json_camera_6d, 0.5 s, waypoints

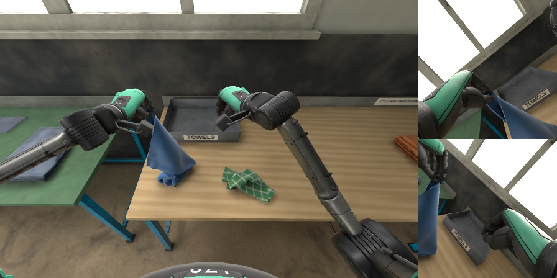R 41 -80 511, -19 32 93, -38 -90 23, 0, tips 14 44 122, 22 52 126, 3 50 125, -13 51 122, -28 53 109. L -188 -84 510, 8 17 98, -12 98 -16, 0, tips 16 -41 125, 21 -54 127, 4 -52 127, -13 -47 122, -28 -49 109. Base. Head 0 45. Camera 705, 0 -71 -71
{"right": {"position": [0.041, -0.080, 0.511], "rotation": [-0.907, 0.306, -0.291, -0.378, -0.896, 0.235], "gripper": 0.000, "thumb": [0.014, 0.044, 0.122], "index": [0.022, 0.052, 0.126], "middle": [0.003, 0.050, 0.125], "ring": [-0.013, 0.051, 0.122], "little": [-0.028, 0.053, 0.109]}, "left": {"position": [-0.188, -0.084, 0.510], "rotation": [0.990, 0.100, -0.096, -0.115, 0.980, -0.164], "gripper": 0.000, "thumb": [0.016, -0.041, 0.125], "index": [0.021, -0.054, 0.127], "middle": [0.004, -0.052, 0.127], "ring": [-0.013, -0.047, 0.122], "little": [-0.028, -0.049, 0.109]}, "base": [0.000, 0.000, 0.000], "head": [0.001, 0.781]}

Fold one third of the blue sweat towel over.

{"right": {"position": [0.043, -0.079, 0.512], "rotation": [-0.907, 0.298, -0.298, -0.373, -0.896, 0.240], "gripper": 0.000, "thumb": [0.015, 0.046, 0.122], "index": [0.022, 0.050, 0.126], "middle": [0.003, 0.048, 0.124], "ring": [-0.013, 0.051, 0.122], "little": [-0.028, 0.053, 0.109]}, "left": {"position": [-0.187, -0.087, 0.507], "rotation": [0.992, 0.094, -0.089, -0.108, 0.980, -0.164], "gripper": 0.000, "thumb": [0.020, -0.082, 0.103], "index": [0.019, -0.031, 0.115], "middle": [0.005, -0.038, 0.120], "ring": [-0.013, -0.047, 0.122], "little": [-0.028, -0.050, 0.109]}, "base": [0.000, 0.000, 0.000], "head": [0.001, 0.781]}
